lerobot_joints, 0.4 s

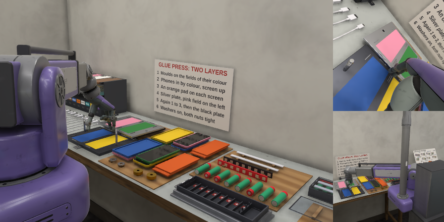R joints -47 84 141 -24 -72 48, 542 437 849, -21 -14 -97, 98 0 -21, 93, tips 15 -10 122, 23 103 119, 6 105 123, -9 31 78, -19 32 70. Torso joints 633. Base. Camera -128 -519 1237, 71 65 -27, 68 -73 2
{"j1.pos": -46.6, "j2.pos": 84.1, "j3.pos": 141.1, "j4.pos": -23.8, "j5.pos": -72.5, "j6.pos": 48.0, "grip.pos": 100, "thumb_x.pos": 15.0, "thumb_y.pos": -10.0, "thumb_z.pos": 121.9, "index_x.pos": 23.5, "index_y.pos": 103.5, "index_z.pos": 119.1, "middle_x.pos": 6.5, "middle_y.pos": 105.2, "middle_z.pos": 122.9, "ring_x.pos": -8.7, "ring_y.pos": 31.1, "ring_z.pos": 78.1, "little_x.pos": -18.7, "little_y.pos": 32.4, "little_z.pos": 70.4, "t1.pos": 633.0, "forward.pos": 0.0, "left.pos": 0.0, "turn_left.pos": 0.0}

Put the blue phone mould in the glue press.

{"j1.pos": -42.0, "j2.pos": 84.6, "j3.pos": 192.8, "j4.pos": -22.8, "j5.pos": -71.1, "j6.pos": 43.4, "grip.pos": 100, "thumb_x.pos": 14.8, "thumb_y.pos": -9.7, "thumb_z.pos": 122.0, "index_x.pos": 23.9, "index_y.pos": 103.0, "index_z.pos": 119.5, "middle_x.pos": 6.2, "middle_y.pos": 106.4, "middle_z.pos": 123.0, "ring_x.pos": -8.8, "ring_y.pos": 30.8, "ring_z.pos": 78.2, "little_x.pos": -18.0, "little_y.pos": 32.6, "little_z.pos": 70.5, "t1.pos": 633.0, "forward.pos": 0.0, "left.pos": 0.0, "turn_left.pos": 0.0}
